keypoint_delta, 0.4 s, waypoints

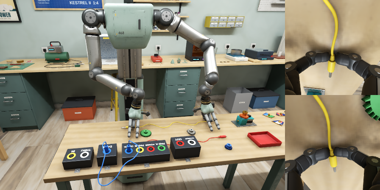R -70 630 846, -20 98 -8, 13 -5 -99, 5, tips 0 -13 129, 23 102 130, 0 9 131, -23 100 131. L 436 630 913, 20 98 -4, -12 7 99, 6, tips 0 13 128, 23 -103 129, 0 -11 130, -23 -103 129. Base. Camera 631, 0 43 91, 100 0 0

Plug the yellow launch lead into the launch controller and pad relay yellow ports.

R499502499501500496500500505t500502498i500494505m500495496r500493506 L500502499500499494499500506t500497499i500509507m500507497r500509508
